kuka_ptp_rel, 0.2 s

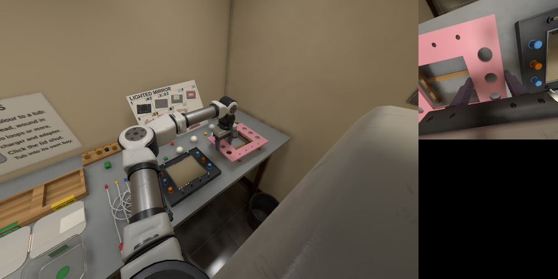R joints 8 98 92 84 83 89 92, 616 -443 74, 1 0 -100, 6 100 0, 67. Torso joints 573. Base. Head -38 40. Camera 237 -53 574, 60 -47 -65, -62 -79 0

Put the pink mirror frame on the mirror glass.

PTP_REL {A1 -7.59, A2 0.50, A3 -0.77, A4 8.19, A5 -0.39, A6 -0.50, A7 -1.51}
GRIP(56.6)
